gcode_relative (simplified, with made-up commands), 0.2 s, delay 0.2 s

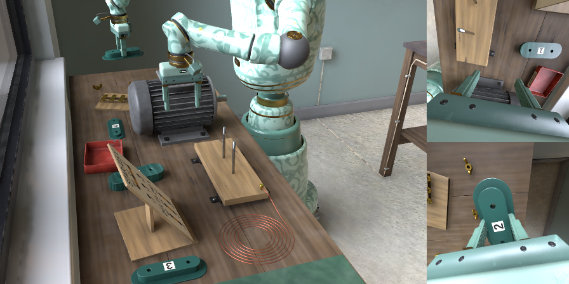R 548 -312 124, 0 0 -100, 18 -98 0, 46. L 455 390 184, 0 0 -100, 100 -2 0, 76. Base. Camera 700 1516 716, -25 -83 -49, -96 28 0

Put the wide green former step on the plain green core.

T1 G91 G1 X-21.4 Y7.9 Z28.7 A0.1 B0.0 C8.0 S35.7
T2 G91 G1 X0.7 Y-2.1 Z2.4 A0.0 B0.0 C-7.8 S76.0
